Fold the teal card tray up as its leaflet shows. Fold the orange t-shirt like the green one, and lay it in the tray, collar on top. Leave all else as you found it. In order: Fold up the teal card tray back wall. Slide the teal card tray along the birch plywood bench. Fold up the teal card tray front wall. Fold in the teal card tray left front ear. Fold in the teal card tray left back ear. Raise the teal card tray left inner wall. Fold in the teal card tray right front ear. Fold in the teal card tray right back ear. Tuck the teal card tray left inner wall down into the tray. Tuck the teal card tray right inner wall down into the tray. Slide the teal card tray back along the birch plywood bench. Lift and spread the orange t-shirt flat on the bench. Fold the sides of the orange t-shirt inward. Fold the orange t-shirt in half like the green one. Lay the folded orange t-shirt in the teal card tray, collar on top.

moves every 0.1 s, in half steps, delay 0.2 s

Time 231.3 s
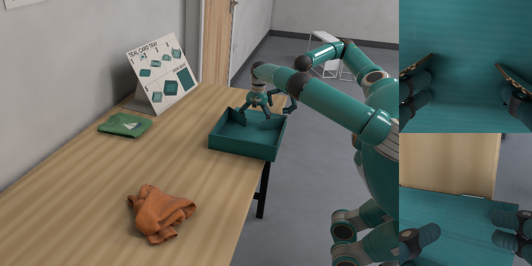C529 R596681630466594509591535479046t500469631i512531631m488533632e675622672 L567687605501600500405501532074t500546646i512455647m488455647e589615535

R511512495501500504500t500499500
R510510497501500504500t500503500
R510510497503498504500t500502501i500498500m500498500 Lm500501500
R510510497503498504500t500502500i500499500m500499500
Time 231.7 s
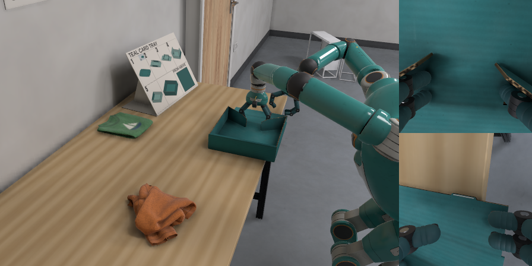C529 R599683629462592511590539481044t500468629i512529630m488529630e677621672 L567687605501600500405501532073t500546646i512455647m488455647e589615535

R511512495504498503500i500501500
R509512495504498503500i500501500e502512502
R507510495504498503500e503528506
R508508499502500502500e509538507
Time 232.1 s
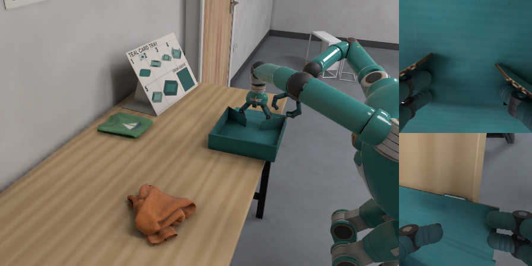C529 R601685629459590513589543483041t500470630i512528630m488528630e679621672 L568687605501600500405501532073t500546646i512455647m488455647e589615535

R506504501502500502500e507532505
Re504510503 Lt500501500
hold
hold
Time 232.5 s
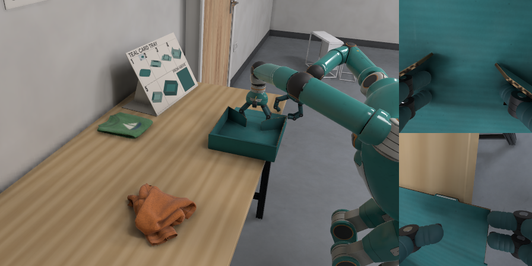C529 R603686628457589514588545484041t500470630i512528630m488528630e680627673 L568687605501600500405501532073t500546646i512455647m488455647e589615535

Li500500501
Li500500501
R498500500 Li500500501
R498502500 Li500499500
R498502500 Li500500499
Li500500499
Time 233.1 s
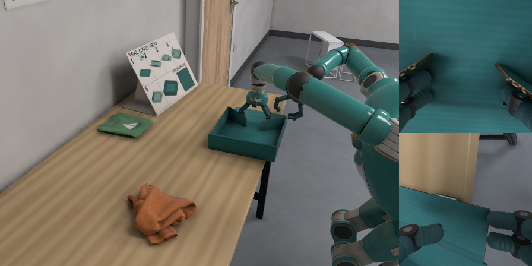C529 R603686628457589514588545484041t500470630i512528630m488528630e680627673 L567687605501600500405501532074t500546646i512455647m488455647e590615535

Li500499500m500501500
Li500500501
R502504502496506499500 L500508500t500499500
R506510503492518499500 Li500500501
R506516503492518501500
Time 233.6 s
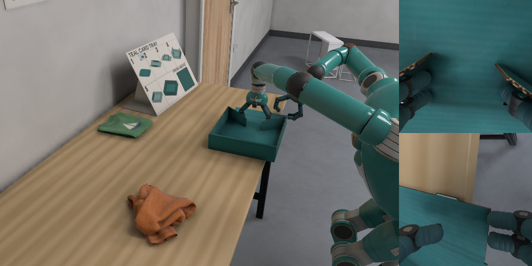C529 R603687628457589514588545484041t500470630i512528630m488528630e680628673 L567687605501600500405501532074t500546645i512455646m488455646e589615535

R502520502
R500520502
R500520500 Lt500501500
R496516501
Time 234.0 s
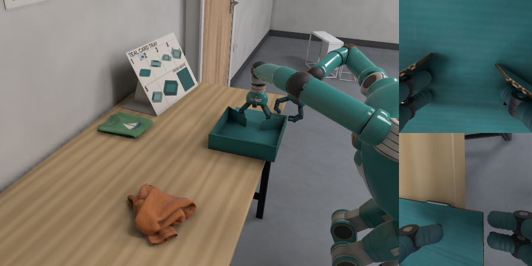C529 R604690629458590514586544474041t500470630i512528630m488528630e681628673 L568687605501600500405501532073t500546645i512455646m488455646e590615535

R488506502500498500500 Li500499501
R481502504502496500500
R479500505504494501500
R483494506504494501500
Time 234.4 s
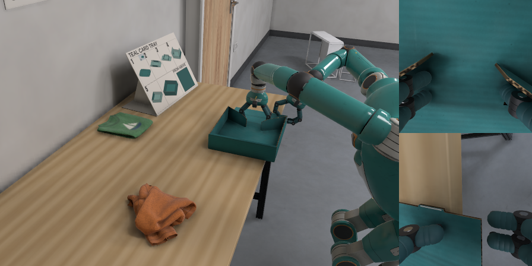C529 R602692629458590514586544474040t500471629i512528630m488528630e680630673 L568687605501600500405501532074t500546646i512456647m488455646e590615535

R490486503502494500500
R494478501504492499500 Lt500499500i500498500
R494476501506488499500
R492476499506486497500
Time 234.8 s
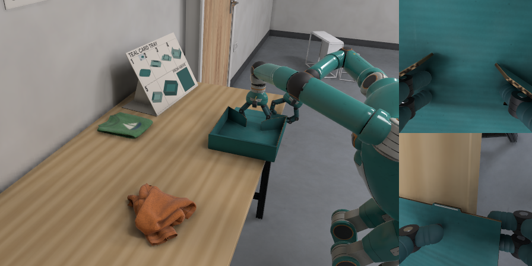C529 R599691630457589514587545479041t500470629i512529630m488528630e678632673 L568687605501600500405501532074t500546646i512455647m488455646e590615535

R490474497507482495500 Lt500501500
R489470494507480491500 Lt500501500m500500501
R489468494506480489500
R487466492506478487500
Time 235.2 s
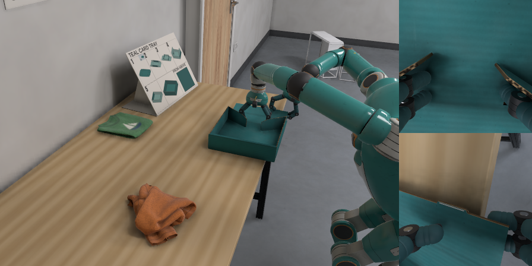C529 R598686629458590514590544491041t500470629i512529631m488530631e677630673 L567687605501600500405501532073t500546646i512455646m488455646e590615535

R485464488504478484500m500497499
R486462482504480484500
R487462476502480484500
R488466472502480484500m500496499 Lt500499500
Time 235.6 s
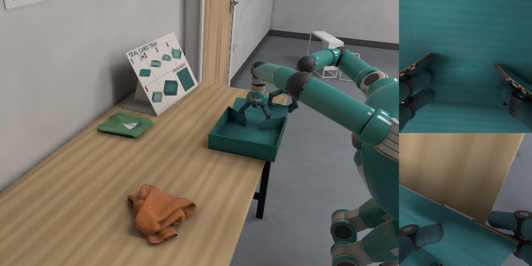C529 R595678628465593512593535508042t500470629i512529631m488531631e670632672 L567687605501600500405501532074t500546646i512455646m488455647e589615535

R488470472500484486500
R493492491499494494500m500496498
R506520517499508504500m500496498
R512534528499514510500m500496498 Lt500501500
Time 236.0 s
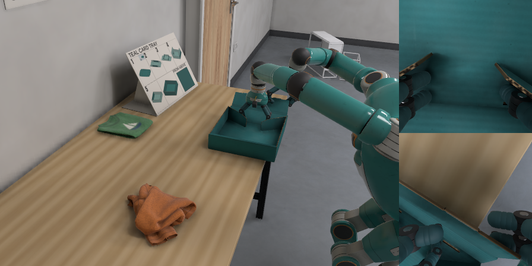C529 R593671622473596509595524521042t500470629i512529631m488530631e658633670 L567687605501600500405501532074t500546646i512455647m488455647e589615535

R509530521499512510500
R506528515499510508500 Li500499501
R505528511499510508500m500498500
R505520509m500499500
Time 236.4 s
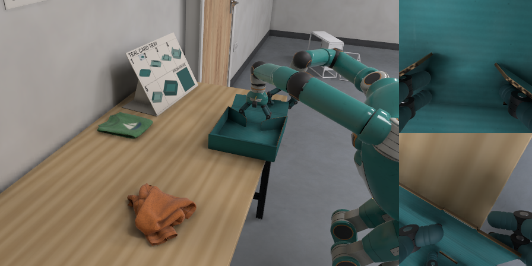C529 R594676626469595510595529515040t500470629i512529631m488527630e666633672 L567687605501600500405501532074t500546646i512455647m488455647e589615535

Rm500500501
hold
Rm500501501
Li500499500
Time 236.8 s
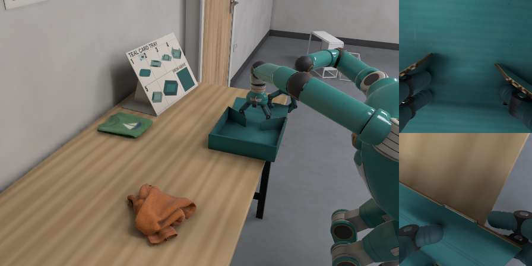C529 R595680628466594511594533511040t500470630i512529631m488526630e670633672 L567687605501600500405501532074t500546646i512455647m488455647e590615535

R502498512m500501500 Lt500499500
R510492530m500501500
R515488542m500501500 Lm500500499
R514488546
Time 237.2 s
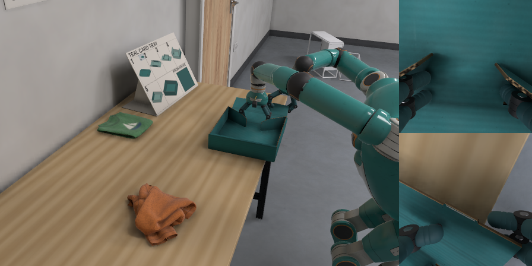C529 R595680629467594511594532511040t500470630i512529631m488527631e671632672 L567687605501600500405501532074t500546646i512455647m488455647e590615535

R509480541496506497500
R501468534487516492500 Lt500501500
R494458529481522489500
R492456529481522487500
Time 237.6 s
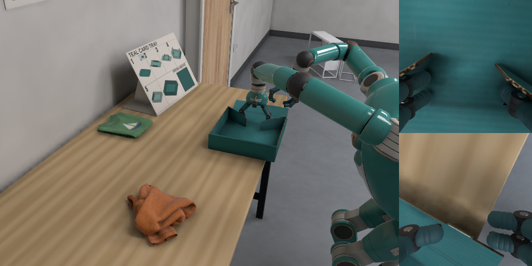C529 R598677638467594510594532509041t500470629i512529631m488528631e681624672 L567687605501600500405501532073t500546646i512455646m488455646e590615535

R495468520487516490500 Lm500500501
R499486508
R500498502
R500500500500500500500
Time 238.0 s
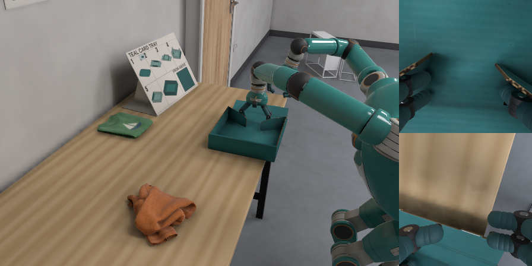C529 R598669644476597503597524491041t500470629i512529631m488528631e680623672 L567687605501600500405501532074t500546646i512455646m488455646e590615535

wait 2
Rt500498503i500502503m500503503
Rt500489511i500513511m500513511
Rt500475516i500529516m500530516
Rt500461513i500537513m500537513
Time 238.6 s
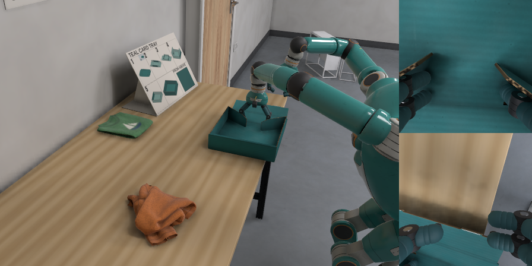C529 R598668644476597502597524490043t500469631i512530632m488530632e680623672 L567687605501600500405501532074t500546646i512455647m488455647e590615535

Rt500469507i500532506m500532506 Lt500499500
Rt500480500m500518500
Rt500491498
Rm500502499
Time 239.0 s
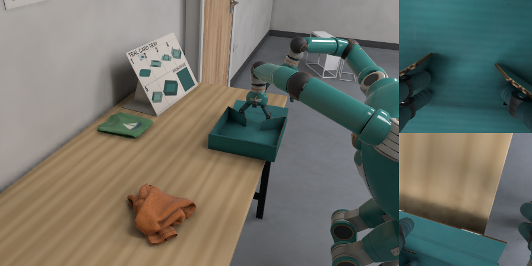C529 R598668644476597502597524490122t500431647i512570647m488570648e680623672 L567687605501600500405501532074t500546646i512455647m488455647e590615535

Rt500499500m500500499 Lt500501500
R496500503495506495500t500505500i500499500m500499500
R491500505485518490500t500515503i500492503m500493503
R487500504478524487500t500505500i500496500m500495500 Lm500499500
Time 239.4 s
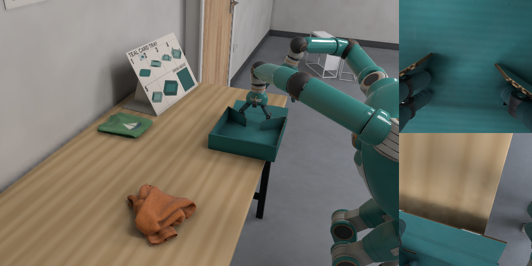C529 R598668644476597502597524490126t500426646i512574647m488573647e680623672 L567687605501600500405501532073t500546646i512455647m488455647e590615535

R487498506478526485500t500502499i500496499m500495500
R489498507478526485500t500498498i500493498m500493498
R489498505478526485500t500501499i500498499m500497499
R489500507478526485500t500507499i500491499m500497499
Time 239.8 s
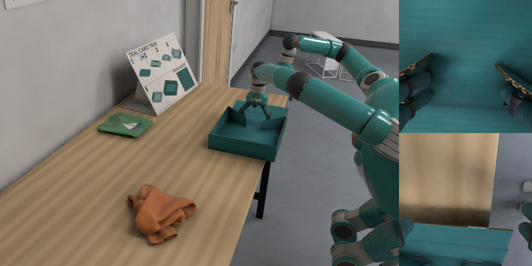C529 R596668645486598490595511470116t500434646i512567648m488566647e675627672 L567687605501600500405501532074t500546646i512455647m488455646e590615535

R487500506478526485500t500504500i500495500m500495500
R487498506478526485500t500509500i500490500e482506498 Le499500496
R489498507478526485500t500507500i500495500m500494500
R489500507478526487500t500509500m500490500
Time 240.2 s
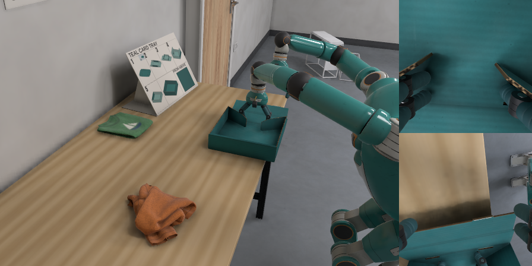C529 R593668646493597475587493451104t500439645i512559647m488561647e669630672 L567687605501600500405501532074t500546646i512455647m488455646e590615535

R489500505478526487500t500507500i500495500m500494500
R489500507478526485500t500506500i500491500m500490500
R489500507478526485500t500506500i500495500m500494500 Li500500501m500499501
R489500507480526485500t500506500i500490500
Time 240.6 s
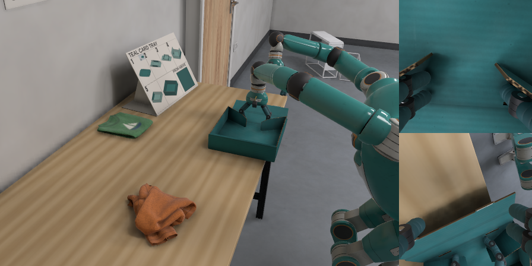C529 R591667647497591459574475438087t500448645i512553647m488552647e666632672 L567687605501600500405501532074t500546646i512455647m488455646e590615535

R489500507480526485500t500506500i500495500m500494500
R489500505478526485500t500507500i500490500
R489500505478526485500t500507500i500495500m500494500
R489500507478526487500t500507500i500490500m500489500 Lm500499500
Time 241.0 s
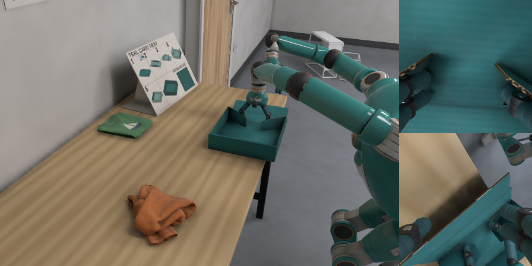C529 R589667648498584445557456431073t500455645i512544647m488545647e663634671 L567687605501600500405501532074t500546646i512455647m488455647e590615535

R489500507478526487500i500494500m500494500
R489500505478526485500t500510500i500495500m500489500
R489500505478526485500t500505500i500494500m500494500 Li500500499
R491500507478526485500t500510500m500489500
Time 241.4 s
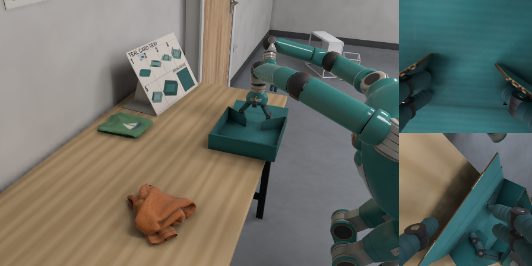C529 R587667648494573432538439430057t500462645i512535647m488537647e662637671 L567687605501600500405501532074t500546646i512455647m488455647e590615535

R491502507478526485500t500505500i500494500m500495500
R492506503480524487500t500505500i500494500m500495500
R494510499481522489500t500501500i500498500m500499500
R496514499483520490500t500508498i500494499m500493499 Lt500499500i500499501
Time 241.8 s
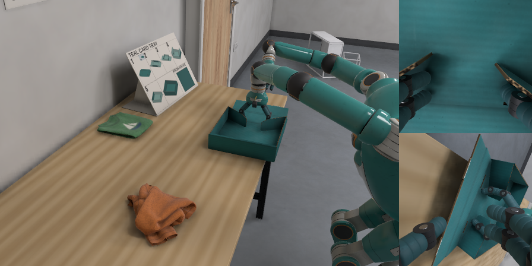C529 R585667649487562423517424437040t500471646i512530647m488528647e662639671 L567687605501600500405501532074t500546646i512455646m488455646e589615535

R494514499483520490500t500501500i500499500m500499500e514504504
R494514499483520488500t500508498i500493498m500494498
R496514499483520488500t500498501i500499500m500501500
R496514499483520490500
